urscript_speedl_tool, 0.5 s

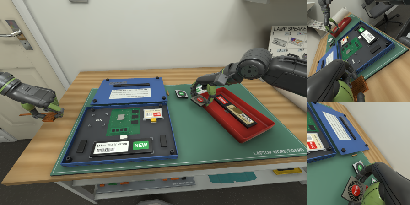R 198 348 397, -1 100 0, -55 -1 84, 51, tips 15 13 124, 24 79 125, 6 79 125, -10 43 56, -22 42 51. L -370 353 295, 1 100 0, -100 1 -7, 19, tips 16 -23 107, 17 -69 108, 6 -45 63, -10 -43 56, -22 -42 51. Base. Head -7 43. Camera 1206, 0 68 73, 100 0 0

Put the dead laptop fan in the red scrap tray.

speedl(in_tool([-0.123, -0.052, 0.018, 0.01, -0.01, 0.32]), a=5) # right
rq_move(157) # right
set_thumb([0.000, 0.000, 0.000]) # right
set_index([0.000, 0.000, 0.000]) # right
set_middle([0.000, 0.000, 0.000]) # right
set_ring([0.000, 0.000, 0.000]) # right
set_little([0.000, 0.000, 0.000]) # right
speedl(in_tool([0.000, -0.001, -0.001, 0.00, 0.00, 0.00]), a=5) # left
rq_move(244) # left
set_thumb([0.000, 0.000, 0.000]) # left
set_index([0.000, 0.000, 0.000]) # left
set_middle([0.000, 0.000, 0.000]) # left
set_ring([0.000, 0.000, 0.000]) # left
set_little([0.000, 0.000, 0.000]) # left
set_base([0.000, 0.000, 0.000])
set_head([0.00, 0.00])
